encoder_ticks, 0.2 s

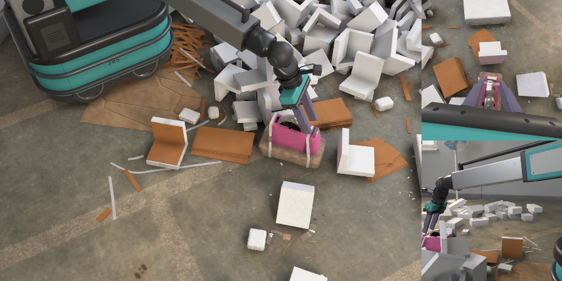R joints 69 80 309 7 -57 -18, 411 -849 155, 24 -33 -91, -81 -59 0, 46. Torso joints 23. Camera -259 -1558 1257, 27 57 -78, 87 -49 -6
2830,2959,309,2130,1402,1845,46,23

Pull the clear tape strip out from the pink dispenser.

2829,2946,309,2132,1425,1842,46,23
